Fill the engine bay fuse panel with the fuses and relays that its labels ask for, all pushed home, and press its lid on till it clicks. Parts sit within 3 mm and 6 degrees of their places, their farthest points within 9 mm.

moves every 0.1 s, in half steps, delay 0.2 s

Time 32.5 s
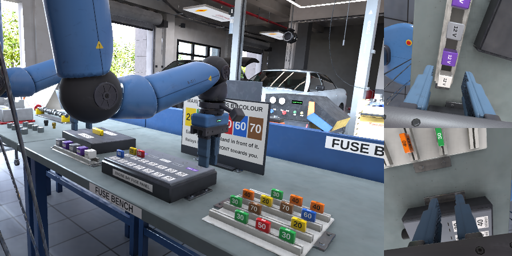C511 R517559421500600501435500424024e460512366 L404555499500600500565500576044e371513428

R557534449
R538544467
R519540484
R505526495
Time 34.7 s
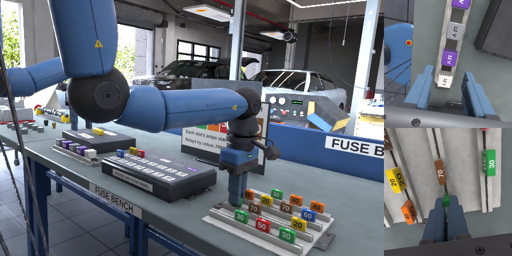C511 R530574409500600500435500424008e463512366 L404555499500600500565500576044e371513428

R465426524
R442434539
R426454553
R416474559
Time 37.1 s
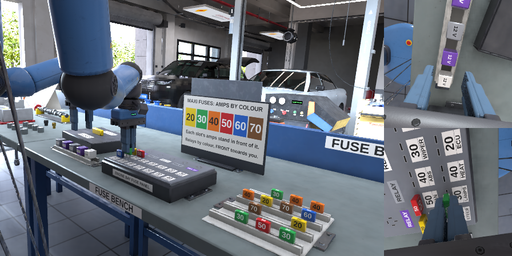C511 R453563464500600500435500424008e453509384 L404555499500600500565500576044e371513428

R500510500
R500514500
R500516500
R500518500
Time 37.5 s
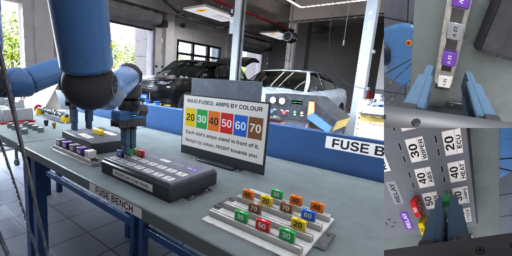C511 R453565464500600500435500424008e453509384 L404555499500600500565500576044e371513428

R500524500
R500528500
R500534500
R500532500
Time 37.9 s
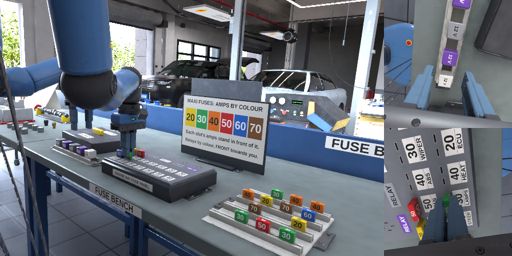C511 R453567464501600500435501424008e453509384 L404554498500600501565499576044e371513428

hold
hold
R500514500
R500502500499500502516
R500498500
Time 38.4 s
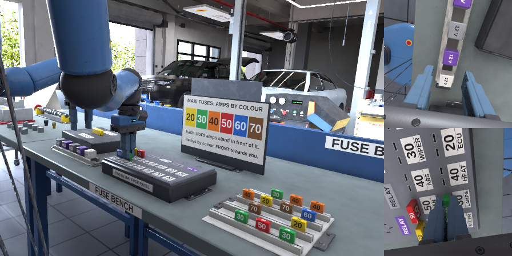C511 R453568464501600500435501424008e453509384 L404555498500600501565499576044e371513428

hold
hold
R499496498
R501480498
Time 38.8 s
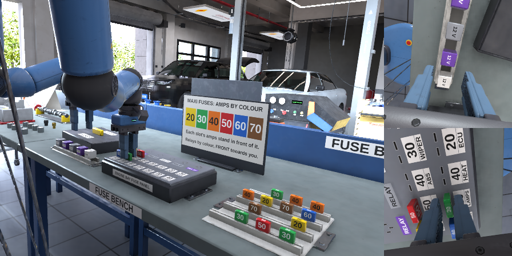C511 R453568464500600500435500424024e453509384 L404555499500600500565500576044e371513428

R507466496
R535464484
R564470469
R584480458
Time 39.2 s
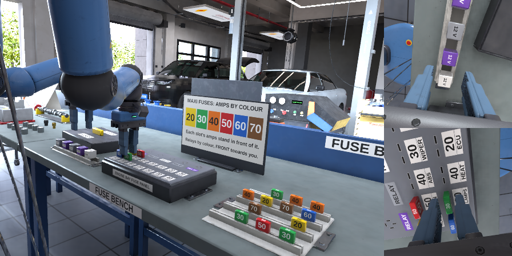C511 R455562463500600500435500424024e453510382 L404555499500600500565500576044e371513428

R591490452
R594496450
R595498453
R595500453
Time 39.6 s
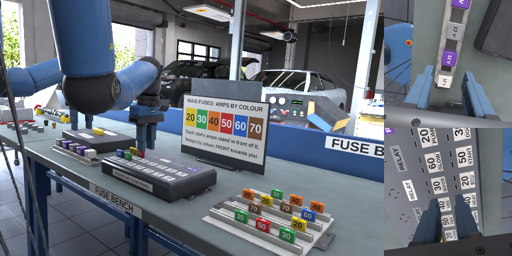C511 R473559454499600500435500424024e457511375 L404555499500600500565500576044e371513428

R595500453
R595500453
R595500453
R595500453
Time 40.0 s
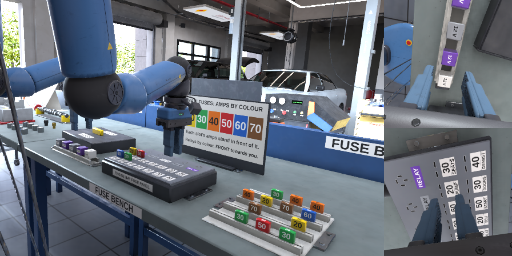C511 R494558443499600501435500424024e460512372 L404555499500600500565500576044e371513428

R595500453
R595502453
R595506453499500498500
R595512453
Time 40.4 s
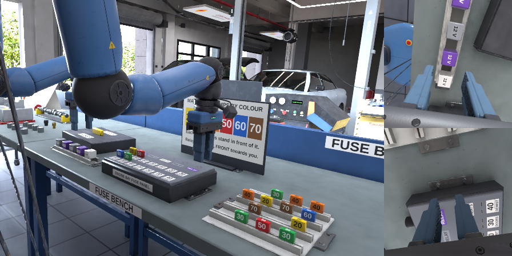C511 R515558433499600501435500424024e465511372 L404555499500600500565500576044e371513428

R590520456
R571534465
R549544478
R525538490
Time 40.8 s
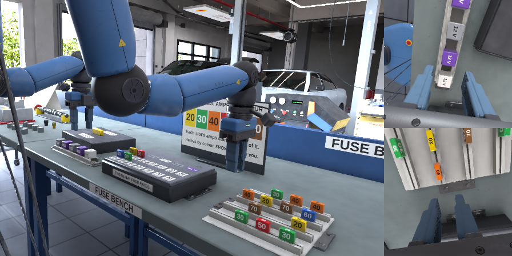C511 R535562423499600500435500424024e473509374 L404555499500600500565500576044e371513428

R507528498
R498514499
hold
hold
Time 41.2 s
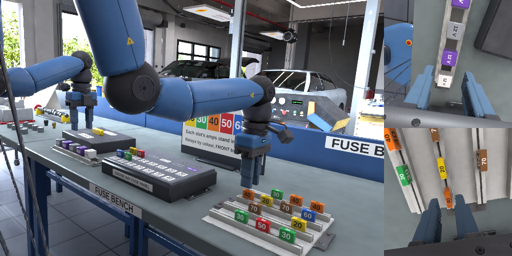C511 R540570420500600500435500424024e474509374 L404555499500600500565500576044e371513428

R500500500
R500502500
R502514501
R500526500
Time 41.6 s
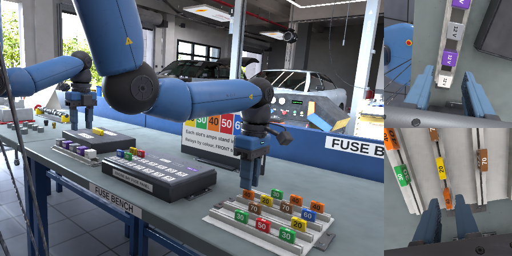C511 R539570420500600500435500424024e474509374 L404555499500600500565500576044e371513428

R500524500
R500516500500500500476
R500510500
R500506500
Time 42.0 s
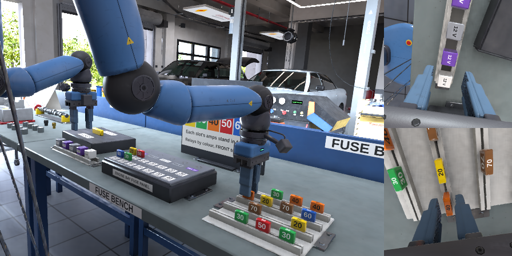C511 R539575421500600500435500424024e475509374 L404555499500600500565500576044e371513428

hold
hold
hold
hold
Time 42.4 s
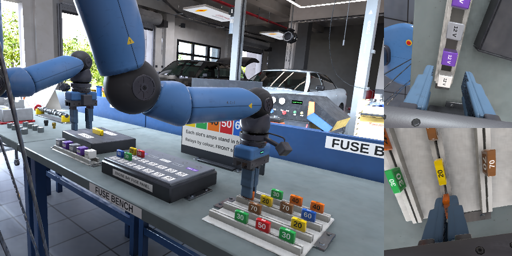C511 R539576421500600500435500424008e475509375 L404555499500600500565500576044e371513428

hold
R500482500
R498460501
R482438512
R463424523
R438436538
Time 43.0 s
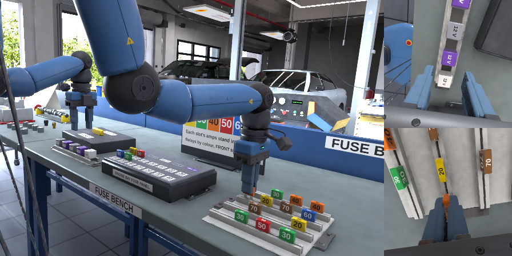C511 R539570421500600500435500424008e473509374 L404555499500600500565500576044e371513428

R420456551
R410474557
R408486558
R408494560
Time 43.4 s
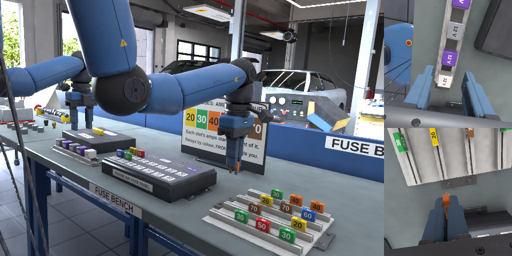C511 R525557430501600500435500424008e468510375 L404555499500600500565500576044e371513428

R408500560
R408502560
R408500560
R408500560
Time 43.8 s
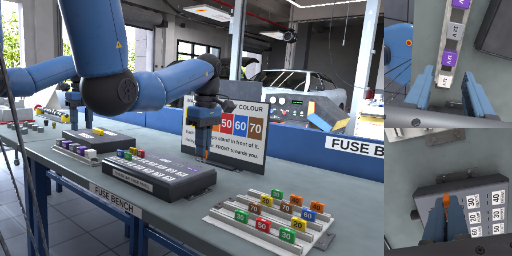C511 R505556443501600499435500424008e463511377 L404555499500600500565500576044e371513428

R408502560
R409502561
R410506557
R423516550
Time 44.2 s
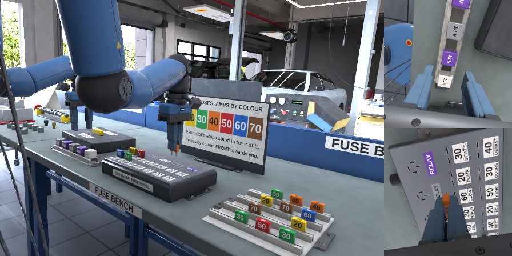C511 R484556457501600500435500424008e460509383 L404555499500600500565500576044e371513428

R440526538
R467526522
R490524508
R500514500
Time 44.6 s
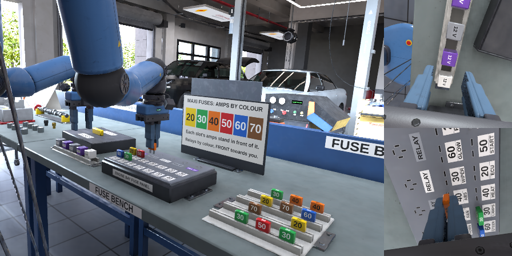C511 R469561467500600499435500424008e457508388 L404555499500600500565500576044e371513428

hold
hold
hold
R500506500
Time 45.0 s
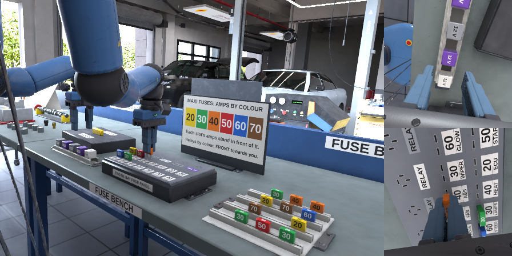C511 R469563467500600500435500424008e457508388 L404555499500600500565500576044e371513428

R500512500
R500514500
R500514500
R500518500
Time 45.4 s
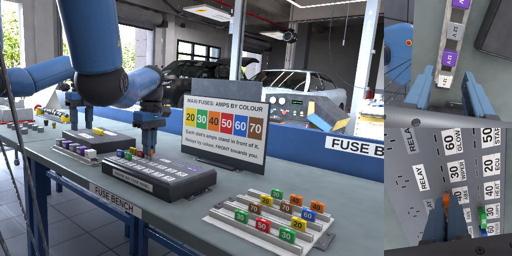C511 R469565467500600500435500424008e457508388 L404555499500600500565500576044e371513428

R500526500
R500528500
R500534500
R500532500
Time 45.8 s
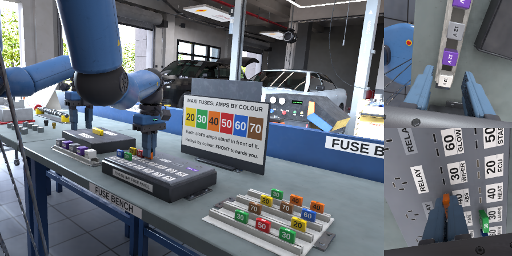C511 R469567467500600500435500424008e457508388 L404554498500600501565499576044e371513428

hold
hold
R500514500
R500502500500500500516
R500498500
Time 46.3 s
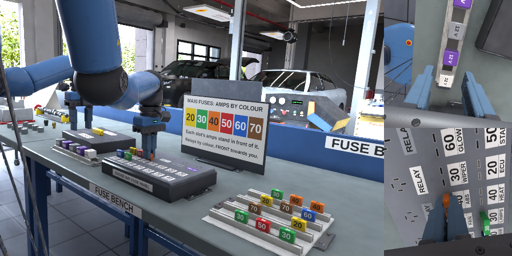C511 R469568467500600500435500424008e457508388 L403555498500600501565499576044e371513428

hold
hold
R499496498
R501480498
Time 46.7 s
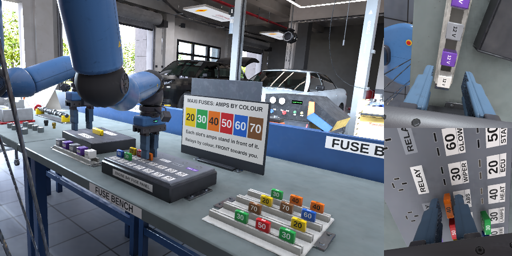C511 R469568467500600500435500424024e457508388 L404555499500600500565500576044e371513428

R509464496
R536462483
R565468465
R586480455
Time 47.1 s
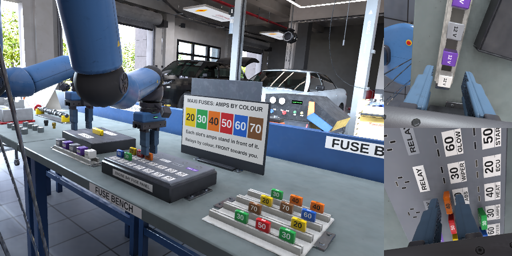C511 R470562466500600500435500424024e458508387 L404555499500600500565500576044e371513428

R596488451
R596496449
R596500449
R596500451
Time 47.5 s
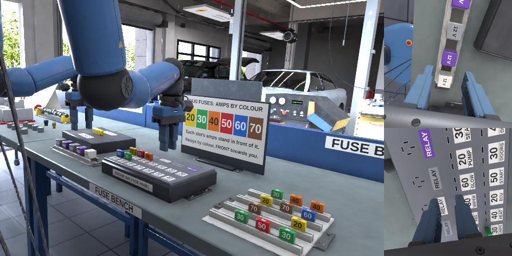C511 R490558456500600500435500424024e462510381 L404555499500600500565500576044e371513428

R596500451
R596500449
R596498449
R596498451
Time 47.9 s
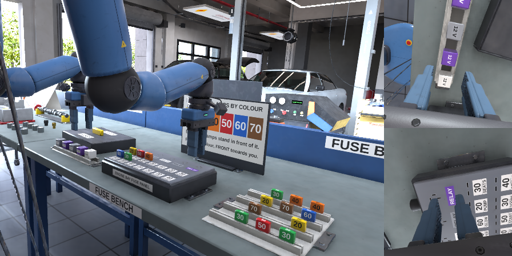C511 R511559445500600500435500424024e467509379 L404555499500600500565500576044e371513428

R598500451
R598500451
R596500451
R596500451
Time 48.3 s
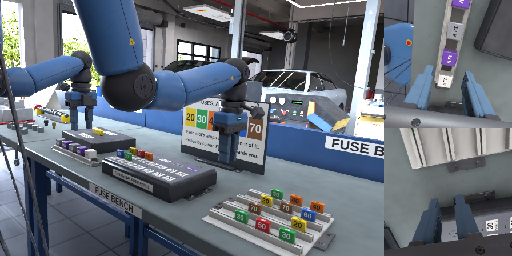C511 R532558434500600500435500424024e476507379 L404555499500600500565500576044e371513428

R596502449
R596510451
R591520454
R572534463
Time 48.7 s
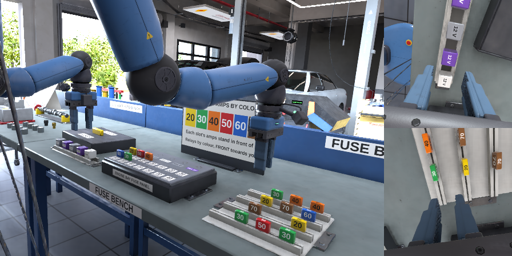C511 R554559423500600500435500424024e488503380 L404555499500600500565500576044e371513428

R550544474
R524540488
R505528497
R498514499
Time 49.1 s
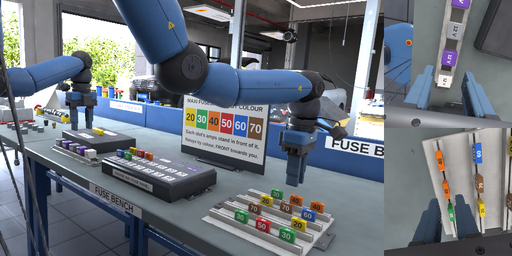C511 R568567415500600500435500424024e497498380 L404555499500600500565500576044e371513428

hold
hold
hold
R499514502
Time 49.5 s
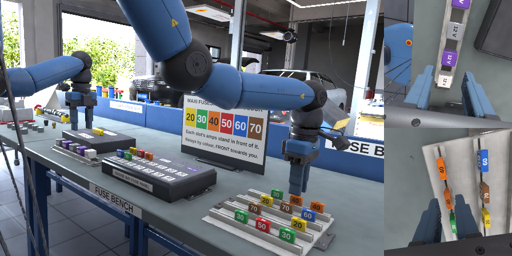C511 R568570415500600500435500424024e497498380 L404555499500600500565500576044e371513428

R500528500
R500526500
R500516500500500500476
R500508500
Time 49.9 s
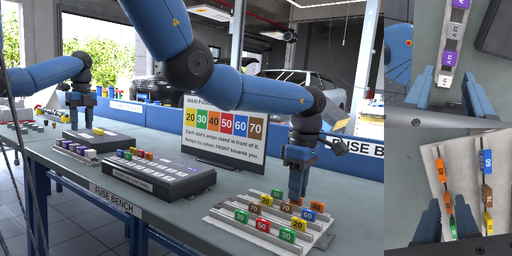C511 R568574415500600500435500424024e498498381 L404555499500600500565500576044e371513428

R500504500
R500502500
hold
hold
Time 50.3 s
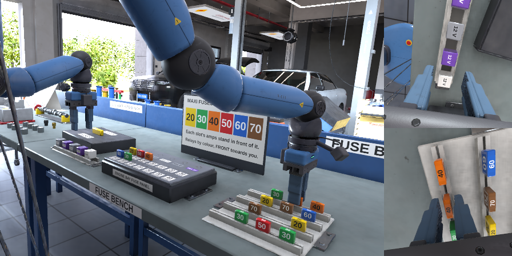C511 R568576415500600500435500424009e498497381 L404555499500600500565500576044e371513428

hold
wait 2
R500482500
R496462501
R481440508
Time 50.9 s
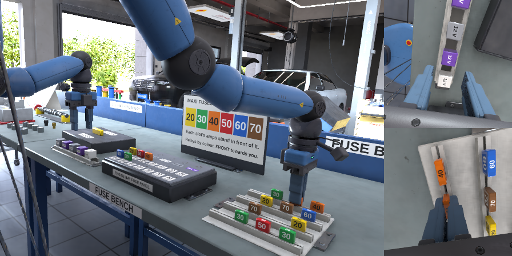C511 R568574415500600500435500424008e498498381 L404555499500600500565500576044e371513428

R463428513
R438436523
R417454532
R405472537
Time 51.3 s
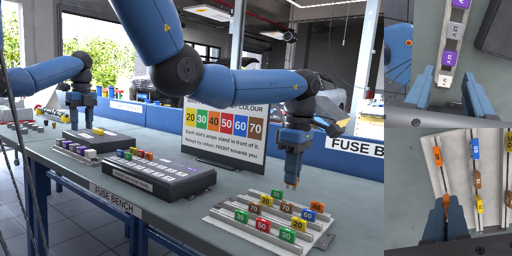C511 R560561418501600500435501424008e490502380 L404555499500600500565500576044e371513428

R401484538
R401492538
R401498538
R399502537
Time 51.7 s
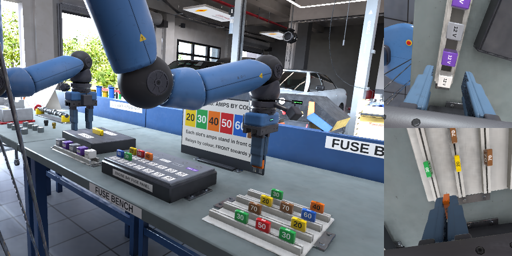C511 R539556427501600500435500424008e477508378 L404555499500600500565500576044e371513428

R401502538
R401500538
R401500538
R403500539
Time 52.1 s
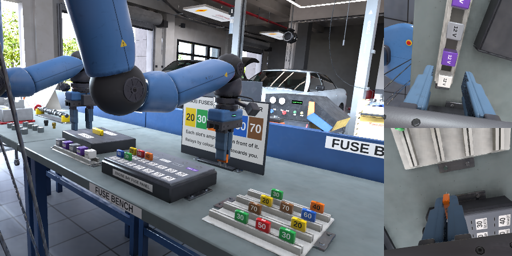C511 R517556435501600500435500424008e466510375 L404555499500600500565500576044e371513428

R403500539
R401500538
R401502538
R403502539
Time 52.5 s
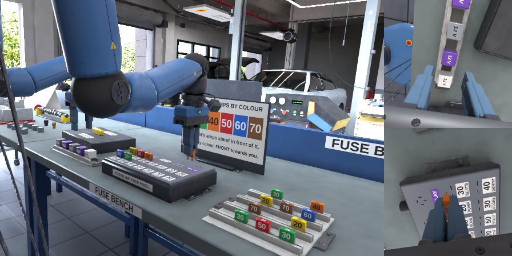C511 R496556443501600500435500424008e460511373 L404555499500600500565500576044e371513428

R403500539
R403502539
R405506539
R421518533
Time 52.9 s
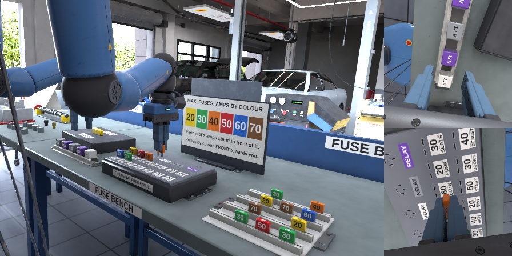C511 R474557452501600500435500424008e456511375 L404555499500600500565500576044e371513428

R440526523
R467528514
R490522506
R500514500
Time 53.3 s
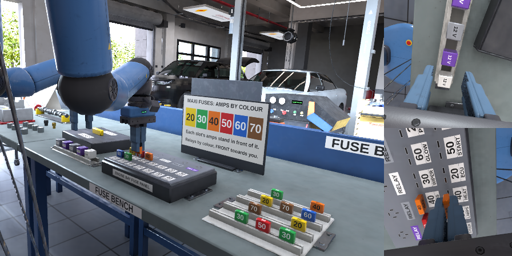C511 R461561457500600500435500424008e454511378 L404555499500600500565500576044e371513428

hold
hold
hold
R499504502
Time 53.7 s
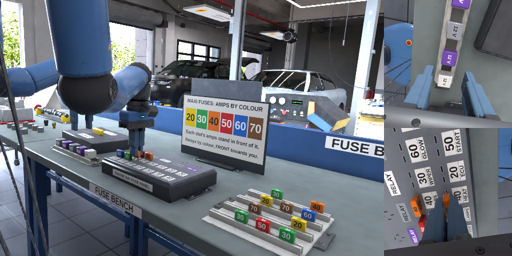C511 R461563457500600500435500424008e454511378 L404555499500600500565500576044e371513428

R499508502
R500512500
R500514500
R500518500
R500524500
